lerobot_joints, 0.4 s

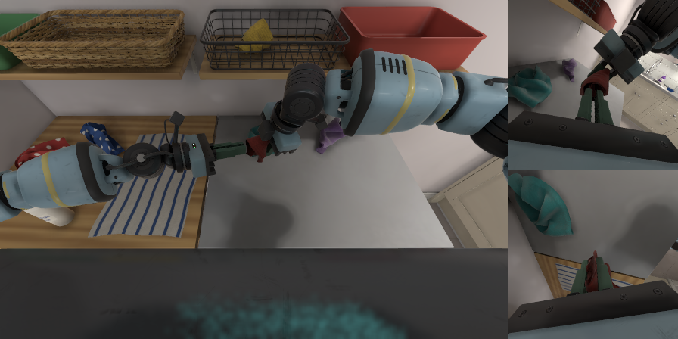R joints 106 27 -95 104 79 -68 -31, 485 -33 184, 22 26 -94, -91 -30 -30, 14. L joints 77 51 -84 116 -57 5 137, 457 36 216, 34 -93 -17, -90 -37 24, 7. Torso joints 484. Base. Head 0 54. Camera 129 0 577, 59 0 -81, 0 -100 0
{"right_j1.pos": 105.6, "right_j2.pos": 27.4, "right_j3.pos": -94.9, "right_j4.pos": 104.2, "right_j5.pos": 79.3, "right_j6.pos": -67.6, "right_j7.pos": -30.6, "right_grip.pos": 12, "left_j1.pos": 77.1, "left_j2.pos": 51.4, "left_j3.pos": -84.2, "left_j4.pos": 116.4, "left_j5.pos": -56.8, "left_j6.pos": 5.4, "left_j7.pos": 137.1, "left_grip.pos": 7, "t1.pos": 484.5, "forward.pos": 0.0, "left.pos": 0.0, "turn_left.pos": 0.0, "pan.pos": 0.0, "tilt.pos": 53.9}

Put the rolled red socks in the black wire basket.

{"right_j1.pos": 105.6, "right_j2.pos": 27.4, "right_j3.pos": -94.9, "right_j4.pos": 104.2, "right_j5.pos": 79.3, "right_j6.pos": -67.7, "right_j7.pos": -30.6, "right_grip.pos": 7, "left_j1.pos": 75.2, "left_j2.pos": 54.1, "left_j3.pos": -81.7, "left_j4.pos": 118.0, "left_j5.pos": -56.2, "left_j6.pos": 6.9, "left_j7.pos": 135.5, "left_grip.pos": 8, "t1.pos": 484.5, "forward.pos": 0.0, "left.pos": -0.1, "turn_left.pos": 0.0, "pan.pos": 0.0, "tilt.pos": 53.9}
